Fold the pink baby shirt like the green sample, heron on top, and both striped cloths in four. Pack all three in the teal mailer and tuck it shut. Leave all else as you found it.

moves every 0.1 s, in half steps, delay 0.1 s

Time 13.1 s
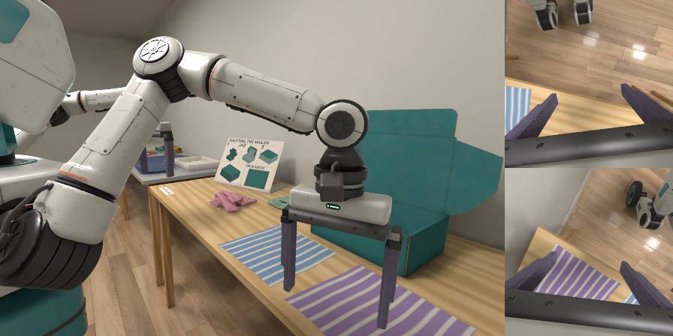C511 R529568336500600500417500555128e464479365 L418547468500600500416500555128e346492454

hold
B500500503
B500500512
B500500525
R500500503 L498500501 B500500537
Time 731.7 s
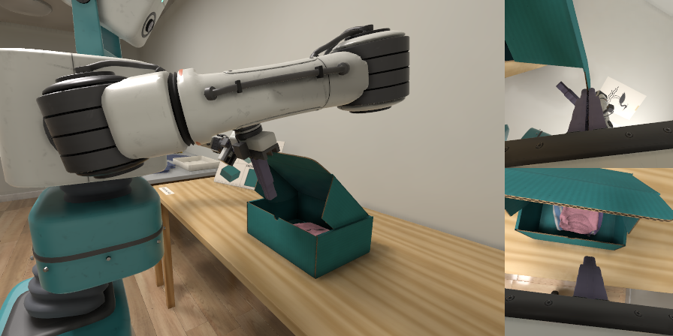C511 R513549408531593521555500416000e535485333 L504526457554500416545416530002e397505500

L495512497515500480500
L496510498515500477500
L496510498515500477500
L496512498516500479500
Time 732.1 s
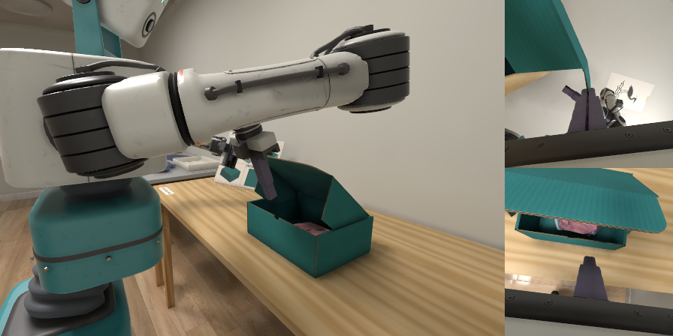C511 R513549408531593521555500416000e535485333 L503529456554500416530407519002e395507500

L496512498517500476500
L496512498517498476500
L496512498515498477500
L497514497515500477500
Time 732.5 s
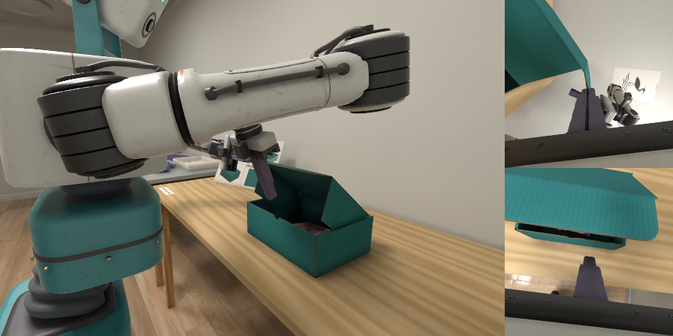C511 R513549408531593521555500416000e535485333 L502532455555500416514401509002e394509500

L499514498516500479500e503500500
L497514497516500479500
L496514498515500477500
L497516500515500477500
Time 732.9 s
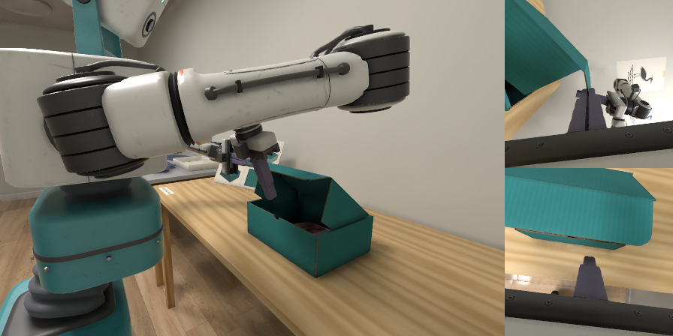C511 R513549408531593521555500416000e535485333 L501535455554500416498400499002e394510499

L500516500515500477500
L499514498515500477500
L499514498515500477500
L500514500516500479500
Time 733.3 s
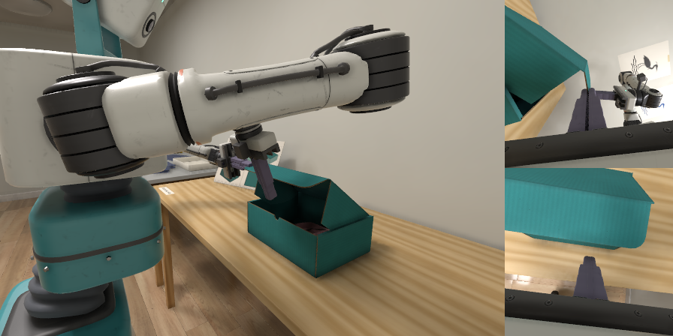C511 R513549408531593521555500416000e535485333 L501539455554500416482402488002e395513499

L500514500516500479500
L500514500515500477500
L500514500515500477500
L501514502515500477500
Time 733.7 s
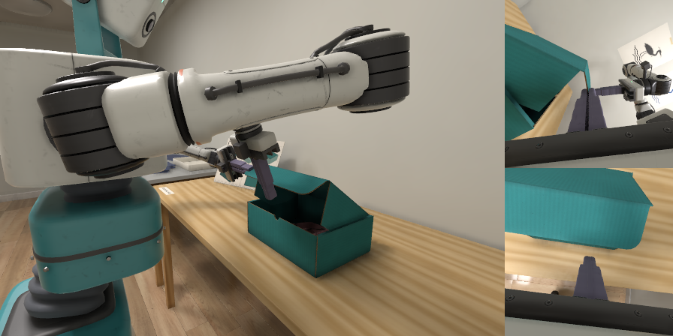C511 R513549408531593521555500416000e535485333 L501542455554500416467408478002e395515499

L501514502515500477500
L501514502515500480500
L501512502511500486500
L501508502507500489500
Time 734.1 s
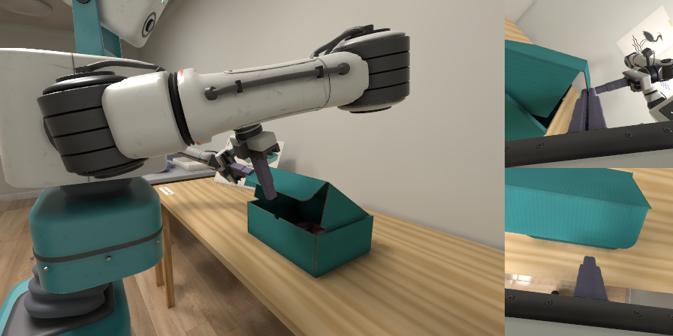C511 R513549408531593521555500416000e535485333 L501545455554500416455416470002e396517498

hold
L500500500
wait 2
L500500500503500495500
L500502500506500492500
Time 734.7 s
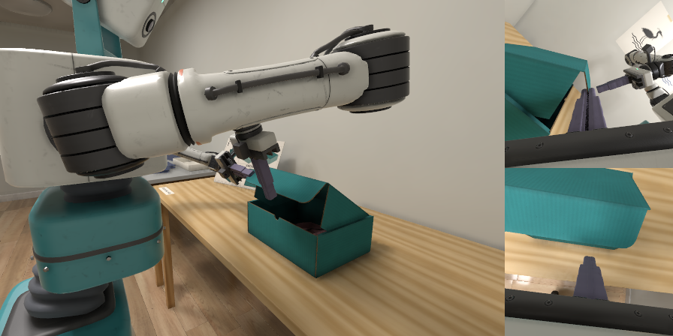C511 R513549408531593521555500416000e535485333 L501545455554500416452418469002e396517498

R501500502 L503504500508500488500
L504508502510500484500
R503498503 L504510502513500481500
R504498502 L503510500513498481500e506502501
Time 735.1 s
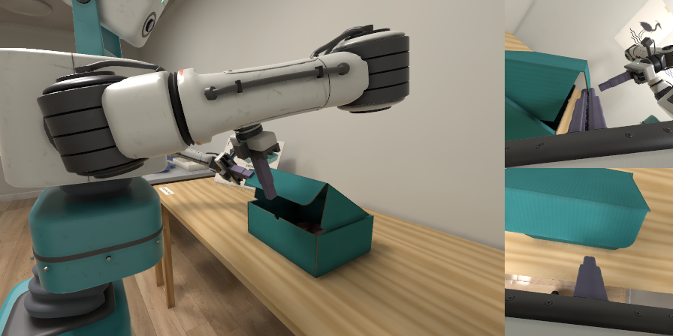C511 R513549409531593521555500416000e535485333 L502547455554500416444426463002e397519498

R505498503 L503510500513500481500
R505498503 L504508502512500480500
R504498505 L501510502512500480500
R504498505 L503510503513500481500
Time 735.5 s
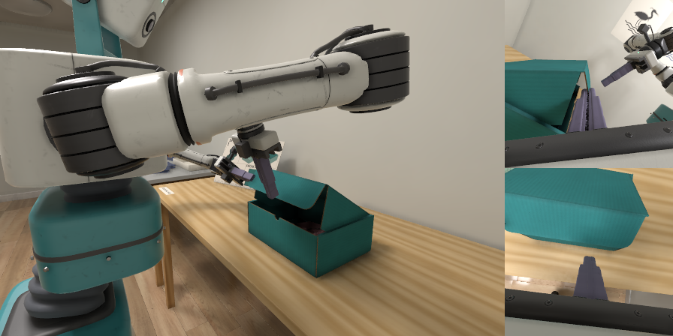C511 R514548409531593521555500416000e535485333 L502549456554500416435436458002e398519498

R504496505 L504512502513500481500
R505496503 L504512502513500481500
R505498503498502501500 L504510502513500481500
R507496505 L503512503513500481500
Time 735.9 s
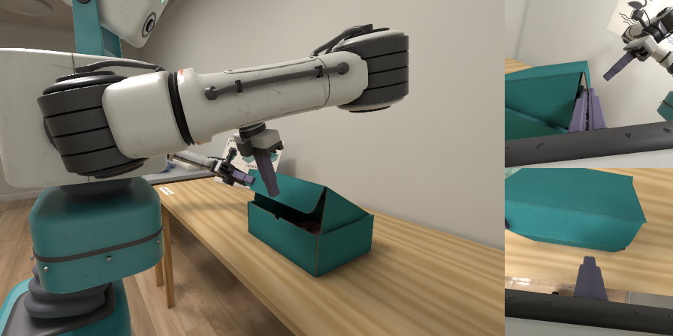C511 R515547410531593520554500416000e535484334 L503551456554500416427451452002e399522497

R508496506 L501514502512500483500
R509496508 L501514502512500483500
R510496510498500501500 L501514502513500481500
R512494511 L501516502513500481500
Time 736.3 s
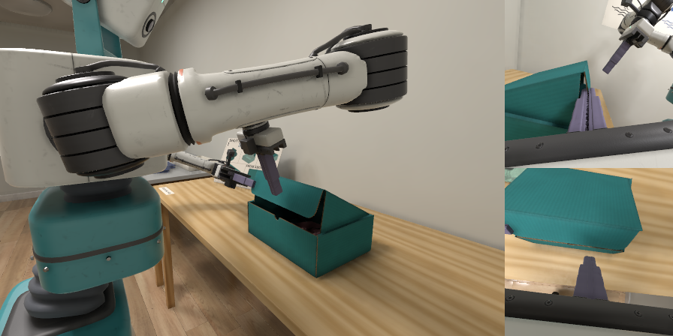C511 R517547412530593519554500416000e535484334 L504554456554500416421465449002e400524496

R514492514498500501500 L500520500512500483500
R518492516 L499520498510500484500
R517494515500500503500 L499516498508500488500
R510496510 L499510498505500491500
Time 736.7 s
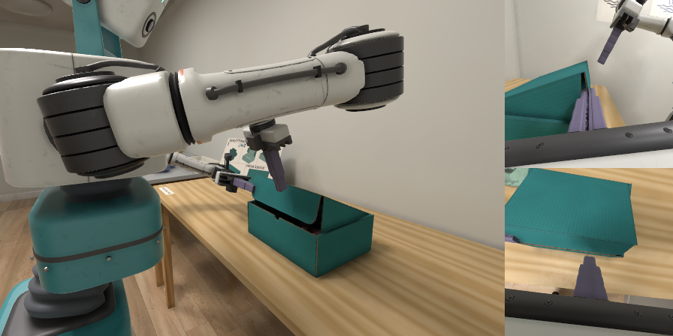C511 R521545415529594518554500416000e535484335 L503558456554500416418478447002e401527495

R504498505
L500500500
hold
hold
L500500500
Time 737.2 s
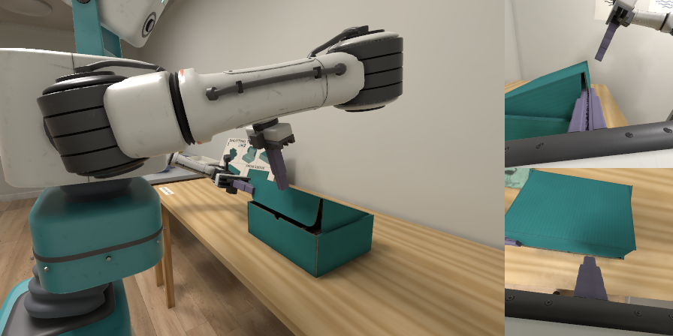C511 R521545416529594519554500416000e535484335 L503559456554500416418480447002e401527495

L500502500
L499506498502500496500
L499508498503500495500
L499508498503500495500
L499508498503500495500
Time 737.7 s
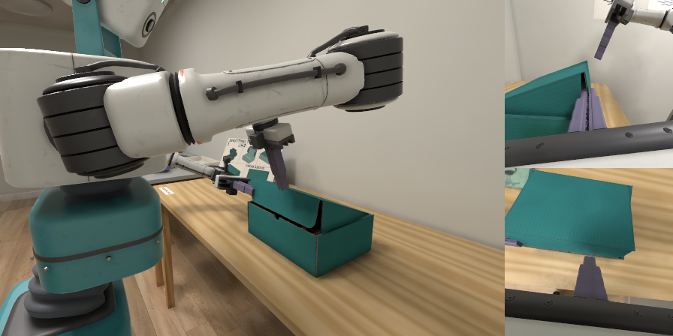C511 R521545416529594519554500416000e535484335 L503560456554500416417482447002e401528495

L499508498503500495500
L499508498502500496500
hold
L500500500500500497500
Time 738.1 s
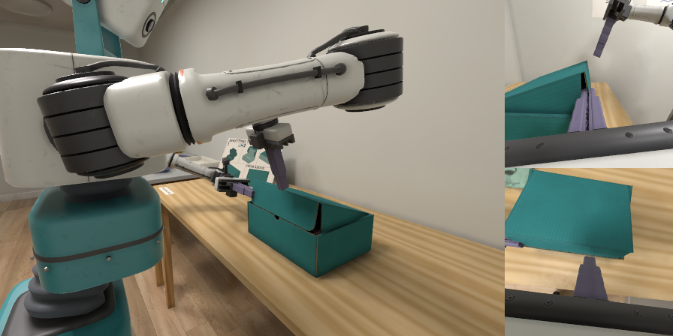C511 R521545416529594519554500416000e535484335 L503562456554500416417485446002e401529494

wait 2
L500500500
hold
L500502500
hold
L500502500
L500502500
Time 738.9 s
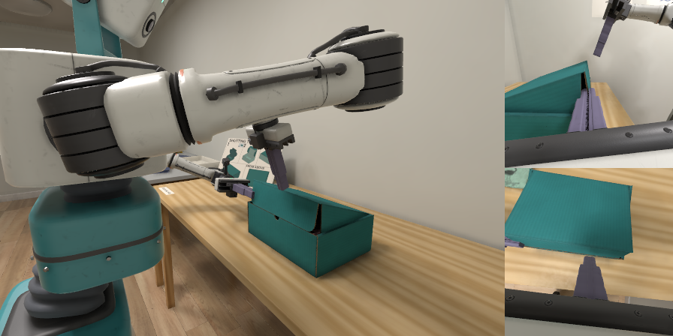C511 R521545416529594519554500416000e535484335 L503562456554500416417485446002e401529494

L499502498
L499502498
L499504498
hold
L500506500
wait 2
L499508498
hold
L500500500500500500500
hold
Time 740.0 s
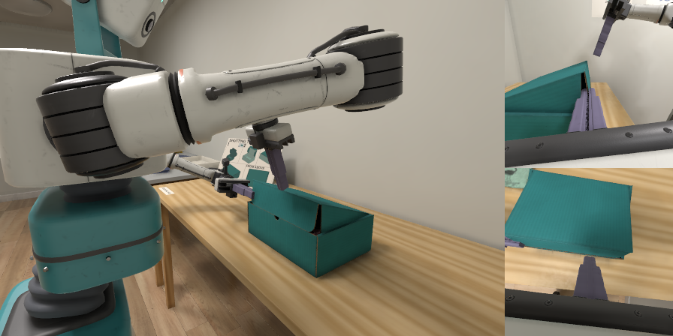C511 R521545416529594519554500416000e535484335 L503562456554500416417485446002e401529494

hold
L500500500500500497500
hold
L500500500
hold
L499500498500500497500
hold
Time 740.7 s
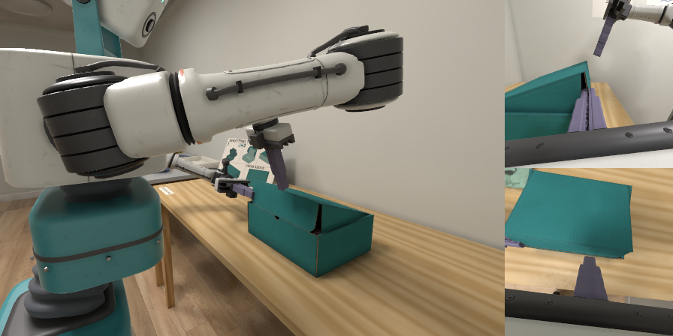C511 R521545416529594519554500416000e535484335 L503562456554500416417485446002e401530494

L499502498
hold
hold
L500504500
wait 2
L500504500500500497507
hold
L500506500
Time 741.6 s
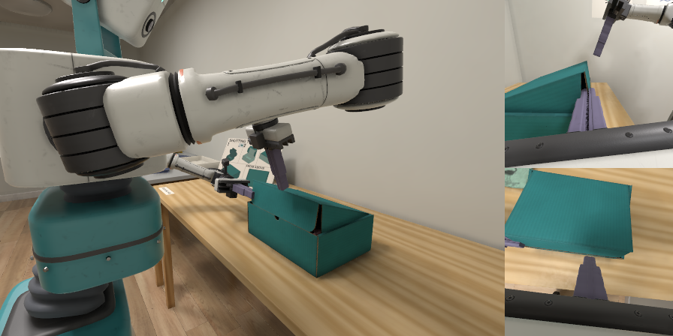C511 R521545416529594519554500416000e535484335 L503562456554500416417485446002e401530494

hold
L499508498500500500500
L497510500
hold
L499512498
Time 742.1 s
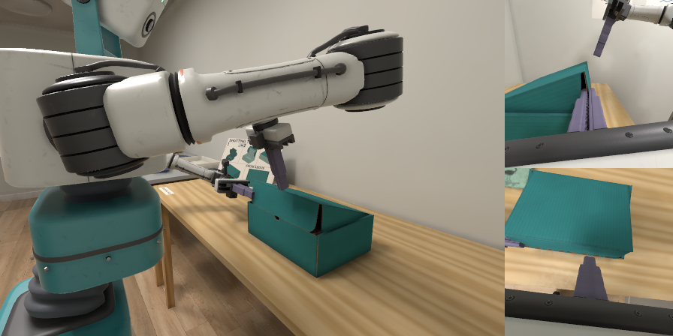C511 R521545415529594519554500416000e535484335 L503562456555499416417485446003e401530494

hold
L497514500
hold
L497516500
hold
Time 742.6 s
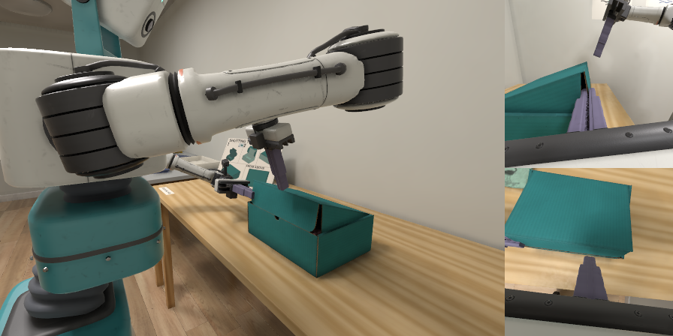C511 R521545415529594519554500416000e535484335 L503563456555498416417485446003e401530494

L497518500
hold
hold
L497518500503500503508
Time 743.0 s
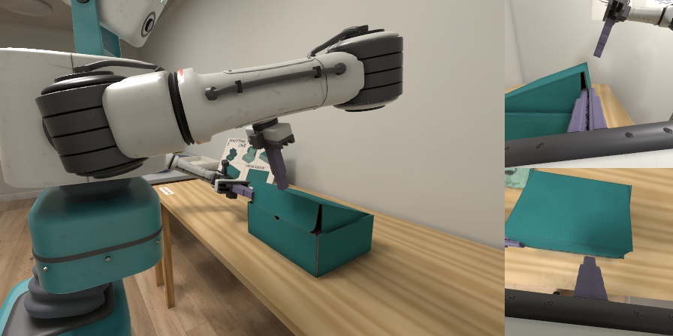C511 R521545415529594519554500416000e535484335 L503563456555498416417485446003e402531494

hold
L497520500
L497518500504502502508
hold
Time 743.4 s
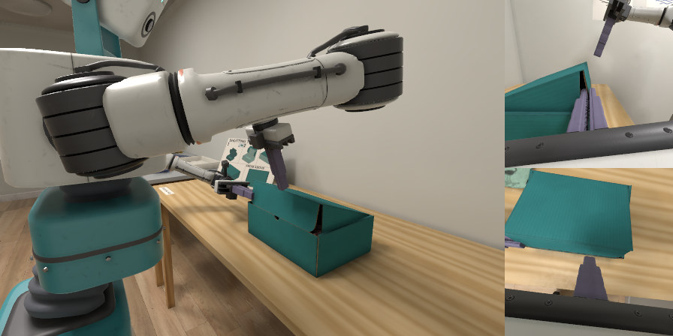C511 R521545415529594519554500416000e535484335 L503564456555498416417485446005e402531493

L499512498
hold
L499514498
hold
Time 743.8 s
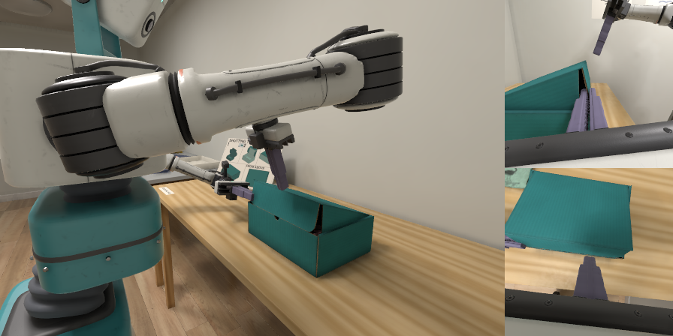C511 R521545416529594519554500416000e535484335 L503564456554498416417485446005e402531493

hold
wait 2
L498510501504500502490
hold
L500508500
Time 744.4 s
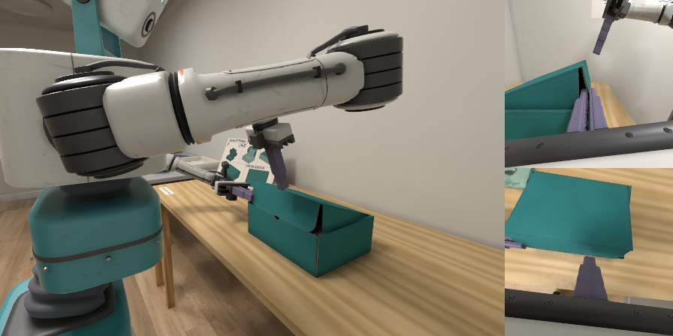C511 R521545415529594519554500416000e535484335 L503565456554499416417485446004e402531493

L500506500501500502500
L501504502
L500502500
L500498500
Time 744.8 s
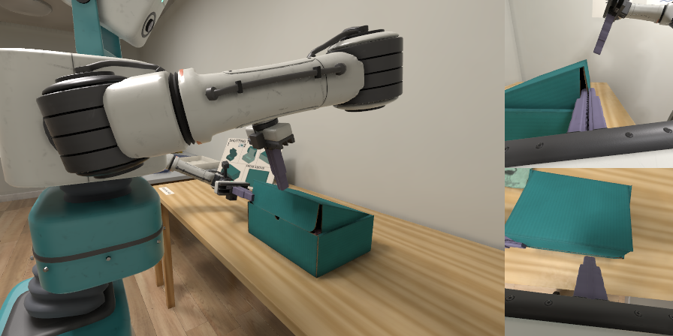C511 R521545416529594519554500416000e535484335 L503565456555499416417484446002e402531493

L500496500
hold
hold
hold
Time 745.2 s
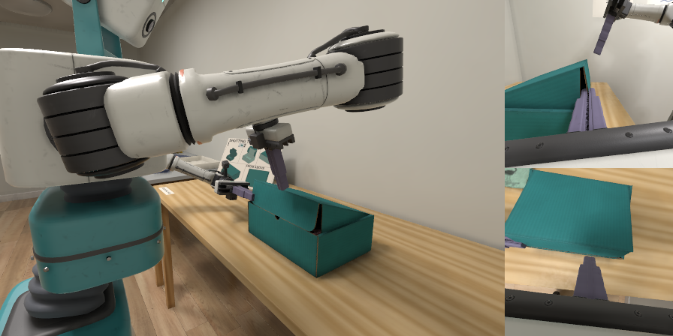C511 R521545416529594519554500416000e535484335 L503564456555499416417484446002e402531494

R505500506
R510500512498500501500
R519498523497500505500
R528498534495500507500
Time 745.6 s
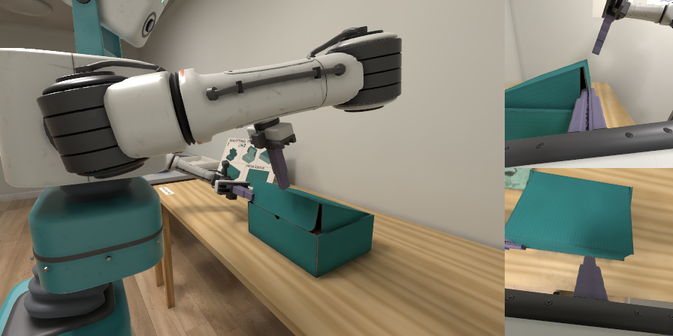C511 R523545418528594518554500416000e534485337 L503564456555499416417484446002e402531494

R532498539495500507500
R530500537495500507500
R529500538496498508500
R529502538496498508500
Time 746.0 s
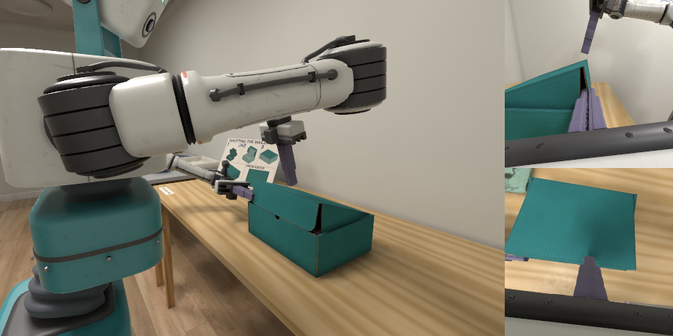C511 R530544426522597514554500416000e532486345 L503564456555499416417484446002e402531494

R529506538495500507500
R530510540495500507500
R530516540495500507500
R530520537497500505500
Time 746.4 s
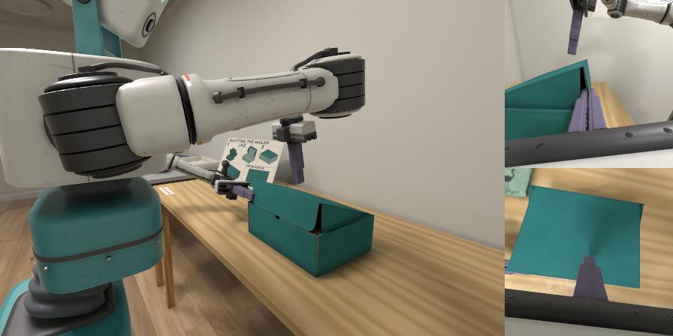C511 R537546434515598510555500416000e529488355 L503564456555499416417484446002e402531494

R529522536498500504500
R526524535500500503500
R524530532
R522534526
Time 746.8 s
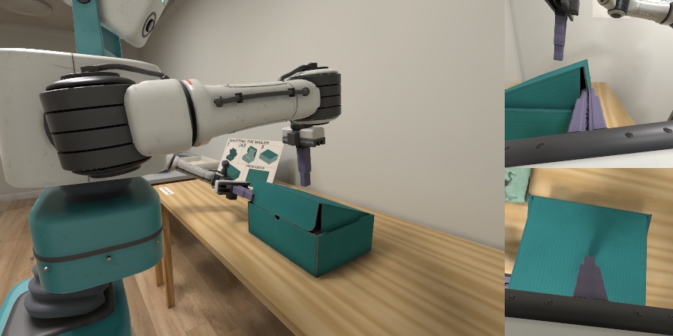C511 R543551442511599508555500416000e524491364 L503564456555499416417484446002e402531494

R515526519
R509518511
R504508505500500500500
hold
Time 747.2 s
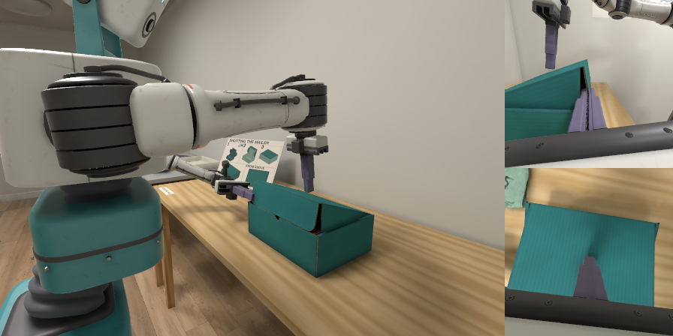C511 R546557446512599508555500416000e521494367 L503564456555499416417484446002e402531494

hold
hold
hold
hold
L501500502
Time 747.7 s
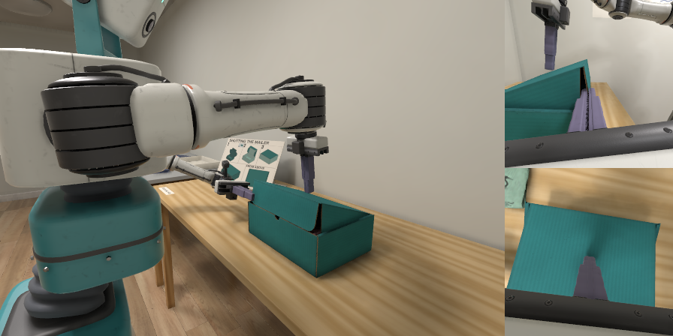C511 R546556446512599508555500416000e521494367 L503564456555499416417484446002e402531494

R500502500
R500504500 L501498502
R499504498 L503498503
R499504498 L503498503
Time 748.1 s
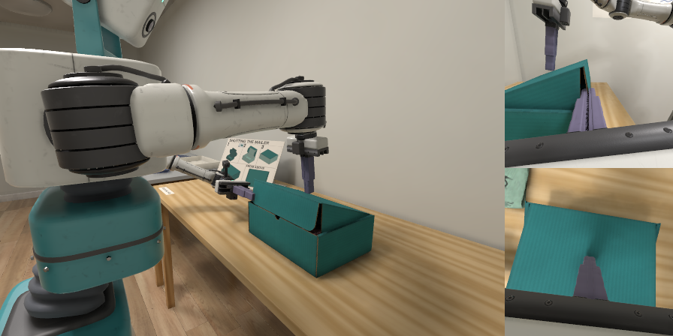C511 R546557446512599508555500416000e521494367 L503564456554499416417484446002e402531494

R499504498500502500500 L503498503
R499504498 L501498502
L501498502504502499500
hold
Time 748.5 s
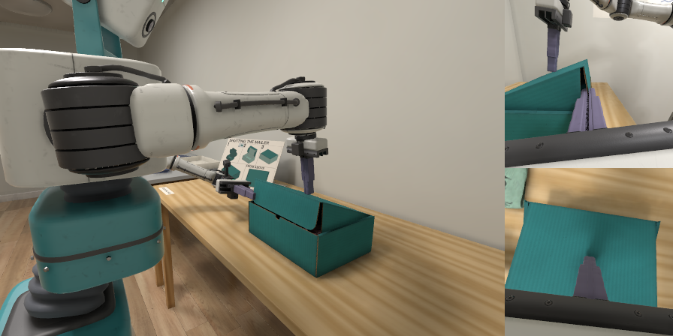C511 R546558445512599508554500416000e522494367 L504564457554500416417485446002e403531494

hold
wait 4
R500504500 L499502498
R499506498 L499504498503500497500
L499506498
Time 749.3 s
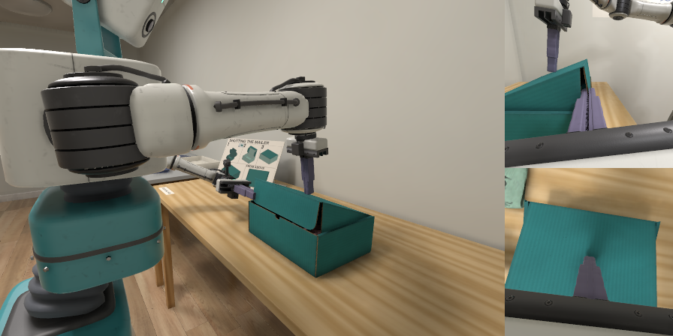C511 R545558445512599508554500416000e522494367 L504564457554500416417485446002e403531493

R499506498 L502504499503500497500
L502504499
R499506498 L502504499503500497500
R499506498500498500500 L500504500
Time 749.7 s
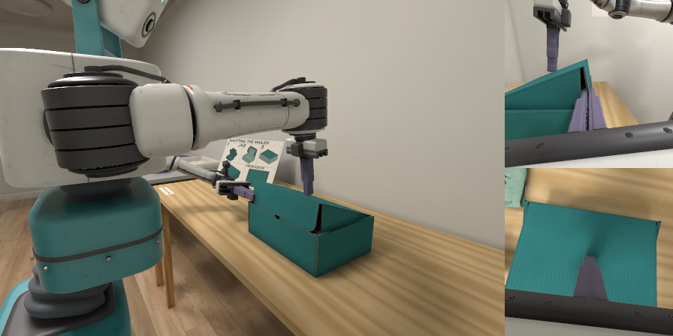C511 R545558445512599508554500416000e522495367 L504565457555500416417487446002e403531493

R499506498 L500504500503500497500
R499508498
L502504499503500497500
R499508498
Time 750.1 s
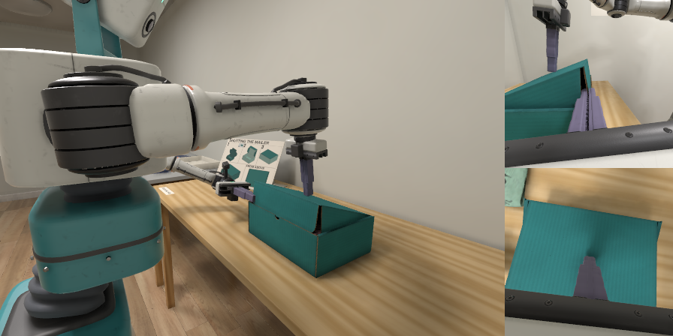C511 R545559445512599508555500416000e522495366 L504566457555500416417488446002e403532493

L500502500504500499500
hold
hold
L500500500502502499509
hold
